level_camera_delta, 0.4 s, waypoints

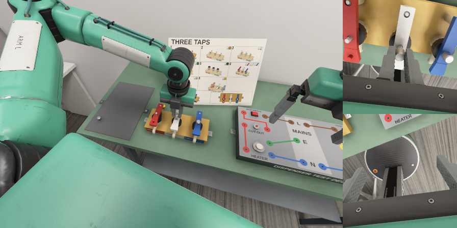R 286 260 166, 0 100 0, 90 0 -43, 110. L 20 430 336, 0 100 0, 97 0 -24, 14. Base. Head 25 52. Camera 548, 0 79 61, 100 0 0

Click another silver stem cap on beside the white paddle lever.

R500500500500500500500 L500510500500500500493 B500500500
